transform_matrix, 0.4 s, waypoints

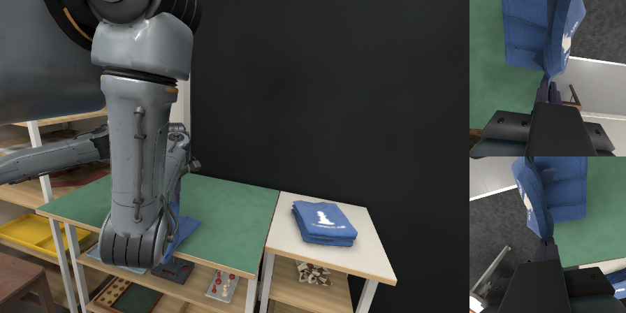R 352 -83 187, 0 0 -100, 100 -5 0, 4. L 353 72 170, 0 0 -100, -100 5 0, 6. Base. Camera -235 -445 571, 91 26 -33, 30 -95 7
right matrix: 0.052 0.999 0.003 0.352 0.999 -0.052 -0.001 -0.083 -0.001 0.003 -1.000 0.187; gripper: 0.004
left matrix: -0.054 -0.999 0.002 0.353 -0.999 0.054 0.001 0.072 -0.001 -0.002 -1.000 0.170; gripper: 0.006
base: 0.000 0.000 0.000

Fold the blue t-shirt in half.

right matrix: 0.052 0.995 -0.089 0.413 0.999 -0.052 0.004 -0.087 0.000 -0.089 -0.996 0.136; gripper: 0.000
left matrix: -0.054 -0.995 -0.084 0.410 -0.999 0.054 0.005 0.070 -0.001 0.084 -0.996 0.125
